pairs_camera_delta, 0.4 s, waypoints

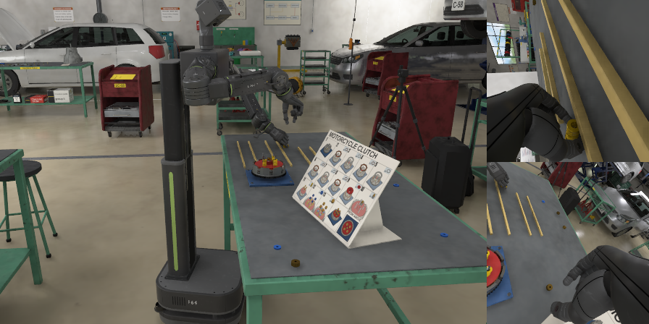R 185 -161 1672, 0 95 31, 75 -21 63, 15, tips 13 20 104, 13 58 105, 5 36 62, -8 34 55, -18 33 50. L 230 -90 2356, 61 59 53, -47 -27 84, 13, tips 13 -21 105, 12 -57 105, 6 -36 62, -8 -34 56, -18 -33 50. Base. Camera 1504, 0 -95 -31

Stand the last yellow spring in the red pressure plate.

R: position x=+0 y=+0 z=+1 rotation rx=+0.2 ry=+0.1 rz=+0.3 grip=+1 thumb thumb_x=+0 thumb_y=+0 thumb_z=+0 index index_x=+0 index_y=+0 index_z=+0 ring ring_x=+0 ring_y=+0 ring_z=+0 little little_x=+0 little_y=+0 little_z=+0 | L: position x=+0 y=+0 z=+0 grip=-10 thumb thumb_x=+0 thumb_y=-5 thumb_z=+0 index index_x=+1 index_y=+6 index_z=+0 middle middle_x=+0 middle_y=+0 middle_z=+0 ring ring_x=+0 ring_y=+0 ring_z=+0 little little_x=+0 little_y=+0 little_z=+0 | base forward=+0 left=+0 turn_left=+0.0
